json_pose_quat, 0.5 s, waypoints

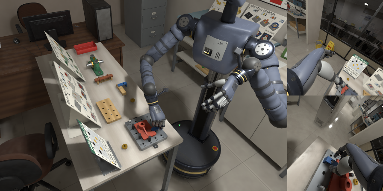R 517 -39 73, 5 -1 -100, 30 95 1, 19, tips 16 23 125, 16 71 125, 7 44 66, -10 42 58, -22 40 53. L 517 165 436, 46 -69 -56, -84 -55 -1, 96, tips 15 12 123, 21 -106 124, 4 -106 125, -13 -107 122, -28 -104 102. Camera 1145 386 995, -56 -48 -68, -68 74 3
{"right": {"position": [0.517, -0.039, 0.073], "rotation": [0.025, 0.151, 0.988, 0.000], "gripper": 0.019, "thumb": [0.016, 0.023, 0.125], "index": [0.016, 0.071, 0.125], "middle": [0.007, 0.044, 0.066], "ring": [-0.010, 0.042, 0.058], "little": [-0.022, 0.040, 0.053]}, "left": {"position": [0.517, 0.165, 0.436], "rotation": [0.218, 0.775, -0.424, 0.415], "gripper": 0.096, "thumb": [0.015, 0.012, 0.123], "index": [0.021, -0.106, 0.124], "middle": [0.004, -0.106, 0.125], "ring": [-0.013, -0.107, 0.122], "little": [-0.028, -0.104, 0.102]}}

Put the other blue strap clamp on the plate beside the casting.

{"right": {"position": [0.516, -0.043, 0.080], "rotation": [0.024, 0.151, 0.988, -0.001], "gripper": 0.022, "thumb": [0.015, 0.021, 0.125], "index": [0.016, 0.072, 0.125], "middle": [0.007, 0.044, 0.074], "ring": [-0.010, 0.041, 0.064], "little": [-0.022, 0.039, 0.058]}, "left": {"position": [0.517, 0.164, 0.436]}}
